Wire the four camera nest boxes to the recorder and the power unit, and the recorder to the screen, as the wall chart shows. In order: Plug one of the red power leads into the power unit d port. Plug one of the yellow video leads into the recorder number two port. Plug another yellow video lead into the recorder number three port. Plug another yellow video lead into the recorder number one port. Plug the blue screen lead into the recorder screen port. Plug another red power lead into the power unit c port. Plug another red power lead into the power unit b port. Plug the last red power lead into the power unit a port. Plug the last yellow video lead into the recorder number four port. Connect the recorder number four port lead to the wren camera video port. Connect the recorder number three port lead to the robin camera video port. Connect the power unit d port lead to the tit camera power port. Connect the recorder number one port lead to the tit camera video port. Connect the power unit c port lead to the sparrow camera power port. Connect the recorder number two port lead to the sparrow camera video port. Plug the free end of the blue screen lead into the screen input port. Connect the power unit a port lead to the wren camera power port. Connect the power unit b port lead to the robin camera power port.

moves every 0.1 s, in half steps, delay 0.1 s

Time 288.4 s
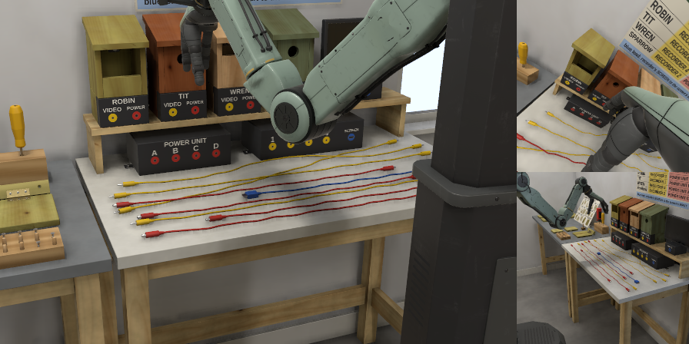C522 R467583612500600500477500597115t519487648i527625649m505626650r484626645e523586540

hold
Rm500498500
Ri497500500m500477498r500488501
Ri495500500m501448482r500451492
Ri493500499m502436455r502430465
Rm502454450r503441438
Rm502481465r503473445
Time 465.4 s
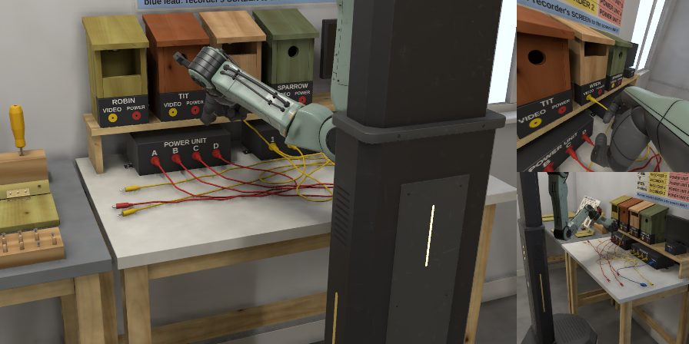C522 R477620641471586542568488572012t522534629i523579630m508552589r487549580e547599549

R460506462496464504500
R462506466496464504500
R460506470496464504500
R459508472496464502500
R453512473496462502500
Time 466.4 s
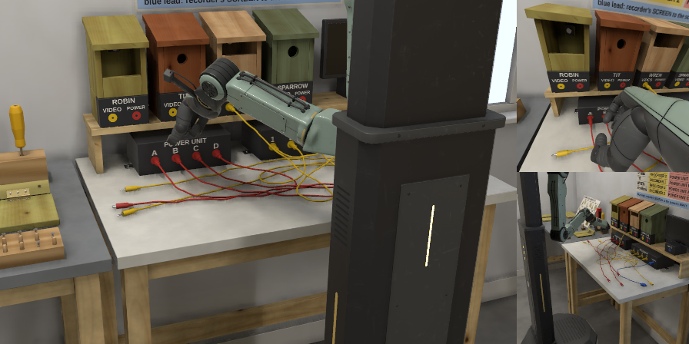C522 R450628622449586507506496600012t522534629i523579630m508552589r487549580e554599545

R437570491496464500500
R449570492496466502500
R465560494496472502500
R477546497496480500500
R488530499498488500500
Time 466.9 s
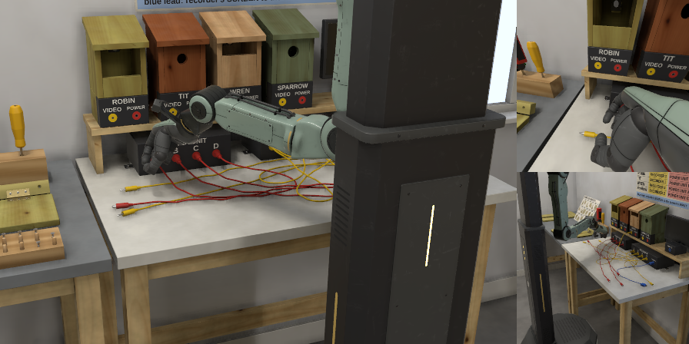C522 R435647619451586486472499596012t522534629i523579630m508552589r487549580e545599550

R494516501500494500500
R498508500
hold
hold
R482514504500498500500
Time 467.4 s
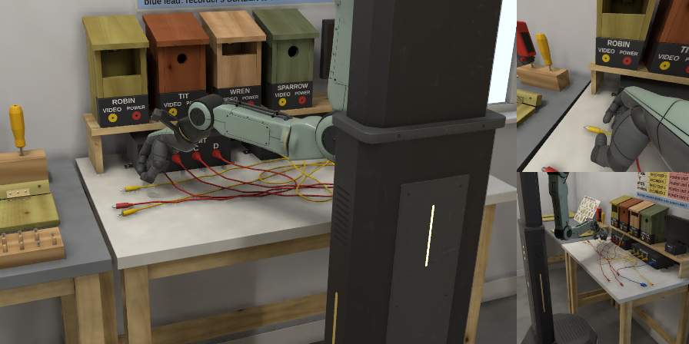C522 R433650618451586484468500595012t522534629i523579630m508552589r487549580e545599550

R469530510
R471536509
R480534504498500500500
R492526501
R500518500t500501500i500499500
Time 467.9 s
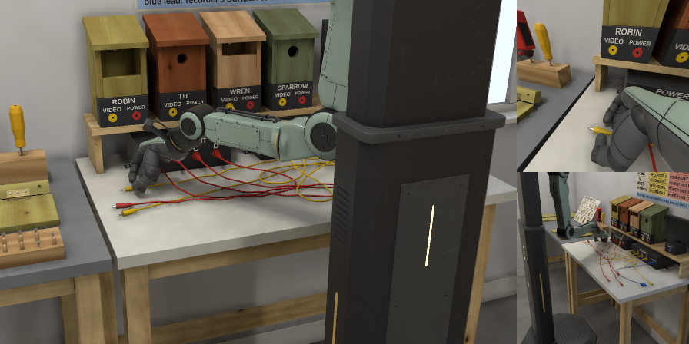C522 R427657620451586483467500594012t522534629i523579630m508552589r487549580e539599554

R502512500t500504500i501495500
hold
Ri501495500
R500504500t499502500i500495500
Rt499502500i500495500
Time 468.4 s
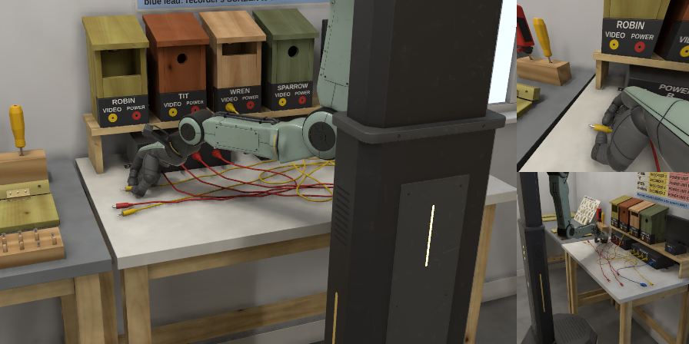C522 R427660620451586483467500594006t523538629i524573630m508552589r487549580e539598555

Rt499502500i500495500
Rt499503500i500495500
Rt499503500i500495500
Rt499499500i500499500
Rt500504499i501496498m500500499r500500499
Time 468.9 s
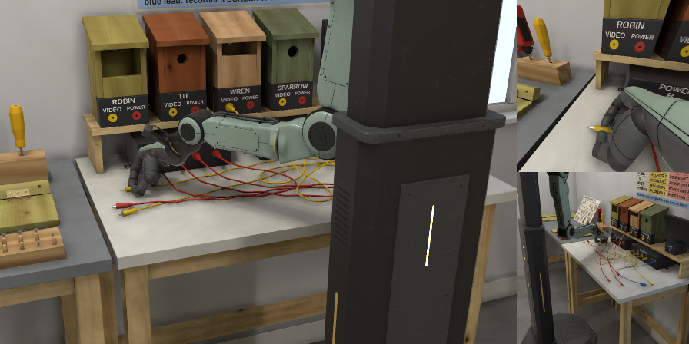C522 R427660620451586483467500594001t523540629i525567631m508552589r487549580e538598555

R502498500t500508497i501493496m500500496r500500496
R502490500500502500500t501511496i502490495
R506474501500506500500m500500496r500500496
R510460503500510500500t500507497i501493497m500500496r500500497
R517452506500516502500t500505498i501496498m500500496r500500497
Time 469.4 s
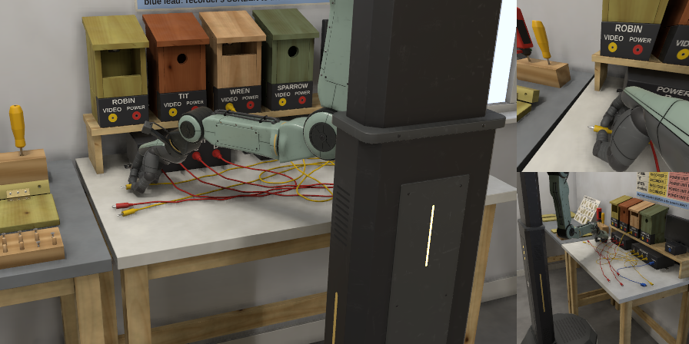C522 R428657620451586484469500595000t523541629i525566630m508553585r487549576e539599554

R521452508500522500500t500506498i501495498m500500496r500500497
R519462506500520500500t500507497i501494497m500500496r500501497
R515476504500514500500t500508496i501493496m500500496r500501497
R508488503500508500500t501509496i502492496m500500497r500501497
R502494502500504500500t501506497i501494497m500501497r500501497
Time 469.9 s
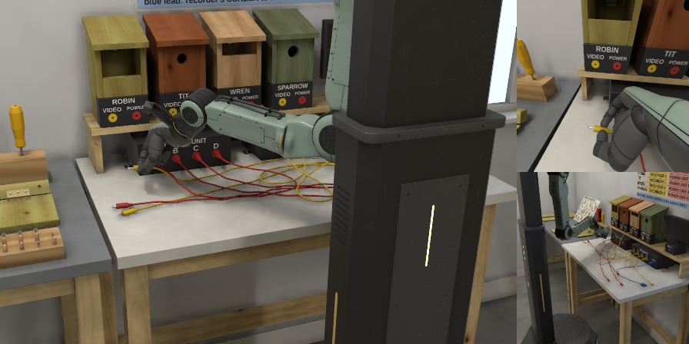C522 R433646622449585492485500599000t522541629i525566631m508553579r487550571e543599551

R500496500t501505498i501495498
R500498500r500501499
hold
hold
R500486500500508498500
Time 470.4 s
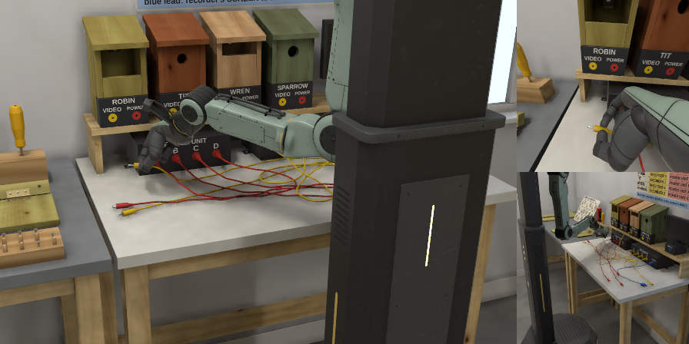C522 R433645622449585493486500599000t523541629i525566631m508554576r487551568e543599551

R500470500498518498500
R496452500498526498500i500495497
R492440501496532496500t500506497i500494496
R488434503496536496500t500507497i501493496
R485438506496536496500t501508496i502492495
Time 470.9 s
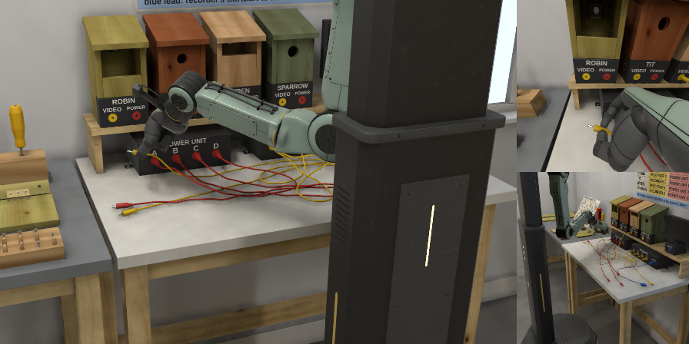C522 R432634623449586502509503600000t522541629i525566631m508554576r487551568e537598554

R483450506494534497500t501509496i502491495
R484464504494534497500t501510495i502490494
R486478504494536497500
R484486504494536499500
R484492504494536499500
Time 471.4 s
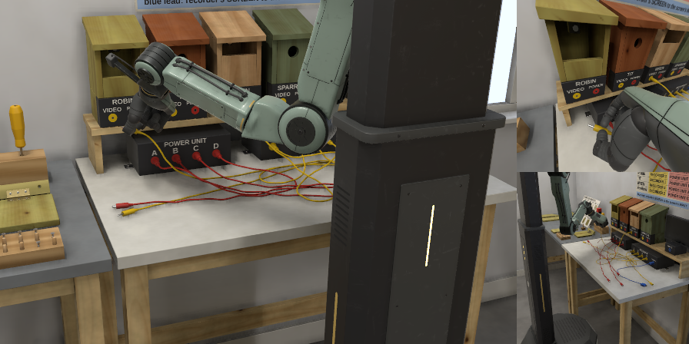C522 R428623625454587515542507590000t523541629i525566631m508554576r487551568e522595558

R486496504496536498500
R489498505496536498500
R487498506494534499500
R486494504494534501500
R484492504494536501500
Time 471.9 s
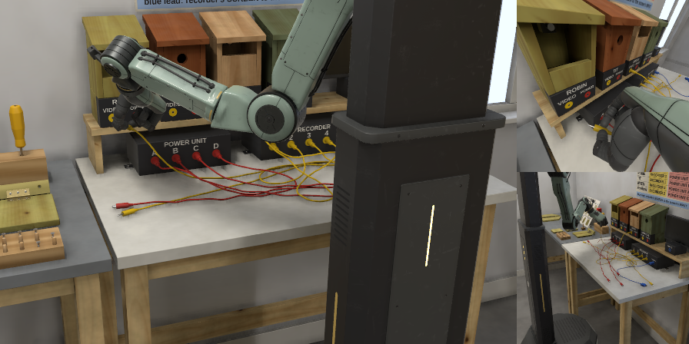C522 R425622627460588525570511570000t523541629i525566631m508554576r487551568e507590562

R483490508494536501500
R479490514494534501500
R477500531494534503500
R475510543494534503500
R477516547496528500500
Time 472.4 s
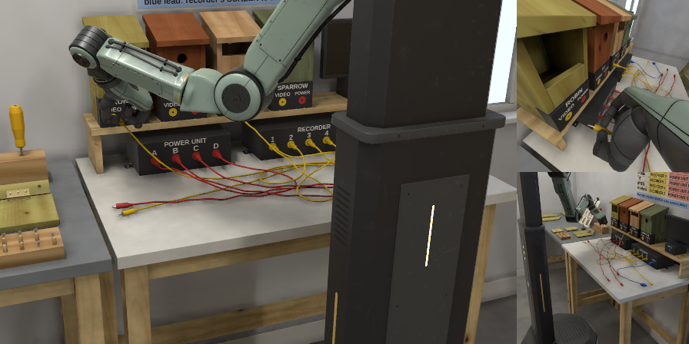C522 R420621632469589533589516542000t523541629i525566631m508554576r487551568e490579569

R480516540498522502500
R489512525498514502500
R495506513
R498502504t500508497i501491495r500501499
R500498502500500500500t500505498i501494496
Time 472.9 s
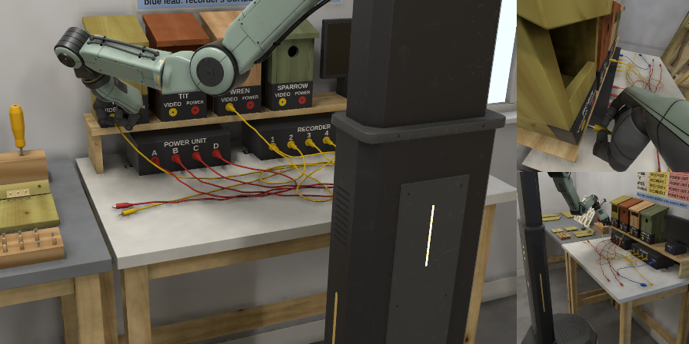C522 R416625640473589536594517528000t523541629i525566631m508554576r487551568e483572575

Rt500504498i501495497
hold
hold
hold
hold
hold
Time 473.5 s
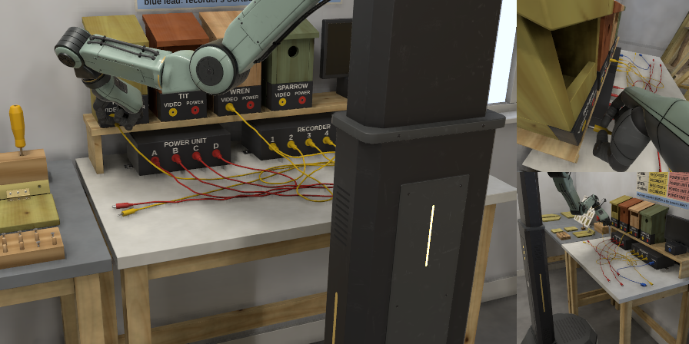C522 R416624640473589536594517528000t522541629i525566631m508554576r487552567e483572575

R498500504492498499500
R497498508486494498500
R497498508490496497500r500500501
R501500506
R498498504
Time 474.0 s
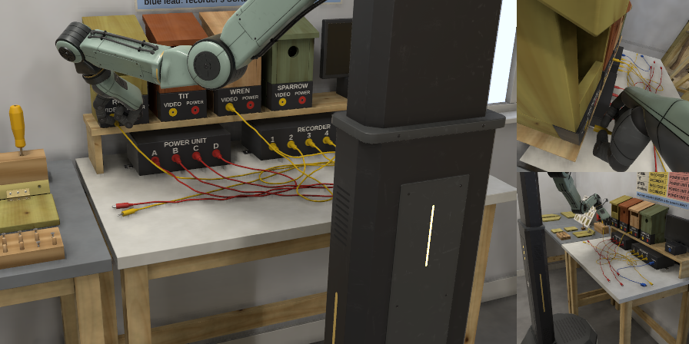C522 R416625641474592529594517529000t522541629i525566631m508554576r487552567e482570577

R496498504
R496498504
R498500504
R498500504
R498498502
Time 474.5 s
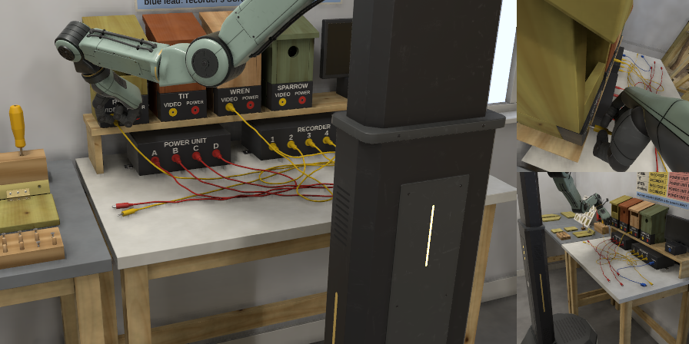C522 R415624643474592529594517529000t522541629i525566631m508554576r487552568e481569578

Rt501505498i501494496
R500498502t501506498i502493496
Rt501507497i502492495
Rt501508497i502491495
Rt501509496i501490494
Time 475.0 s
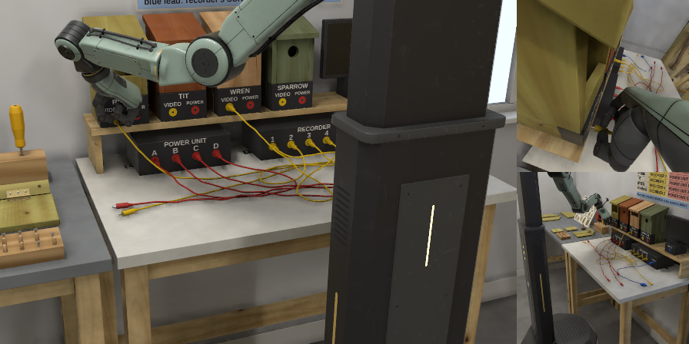C522 R415624643474592529594518529000t522541629i526566631m508554576r487552568e481569578

hold
Rt502511495i502488492
R500500502t503514493i503486490
R498500504t503517492i504483489
R495500511t503519490i504482487
R494500515t503520490i504481486
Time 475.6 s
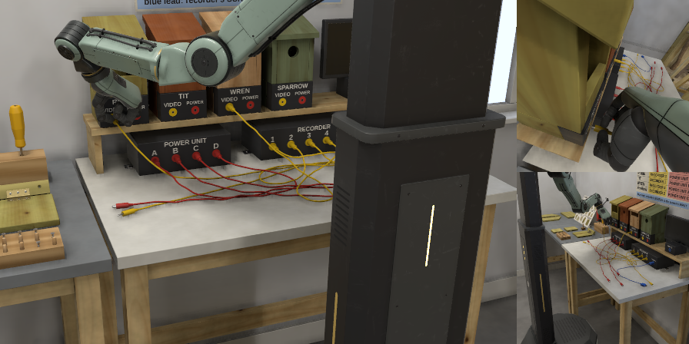C522 R415624643474592529594517529000t522541629i525566631m508554576r487552568e480569578

R494500519
R494498517
hold
R499500508t503514493i503485490
R500500502t501505498i501494497
